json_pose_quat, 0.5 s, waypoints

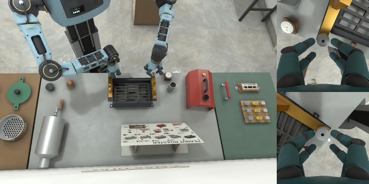R 319 11 961, 0 -1 -100, -100 -8 0, 32, tips 18 -24 131, 19 24 131, -19 24 131, -19 -24 131. L 445 233 970, 0 -1 -100, -18 -98 0, 32, tips 18 24 131, 19 -24 131, -19 -24 131, -19 24 131. Base. Camera 803 -208 2026, -25 25 -93, 55 83 8
{"right": {"position": [0.319, 0.011, 0.961], "rotation": [0.002, 0.735, -0.678, 0.005], "gripper": 0.032, "thumb": [0.018, -0.024, 0.131], "index": [0.019, 0.024, 0.131], "middle": [-0.019, 0.024, 0.131], "ring": [-0.019, -0.024, 0.131]}, "left": {"position": [0.445, 0.233, 0.970], "rotation": [0.003, 0.996, -0.092, 0.002], "gripper": 0.032, "thumb": [0.018, 0.024, 0.131], "index": [0.019, -0.024, 0.131], "middle": [-0.019, -0.024, 0.131], "ring": [-0.019, 0.024, 0.131]}, "base": [0.000, 0.000, 0.000]}

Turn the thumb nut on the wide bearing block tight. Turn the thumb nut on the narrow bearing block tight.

{"right": {"position": [0.306, 0.007, 0.961], "rotation": [-0.001, 0.919, -0.394, 0.003], "gripper": 0.033, "thumb": [0.018, -0.025, 0.131], "index": [0.019, 0.025, 0.131], "middle": [-0.019, 0.025, 0.131]}, "left": {"position": [0.446, 0.220, 0.960], "rotation": [0.003, 0.968, 0.249, 0.001], "thumb": [0.018, 0.025, 0.131]}, "base": [0.000, 0.000, -0.001]}
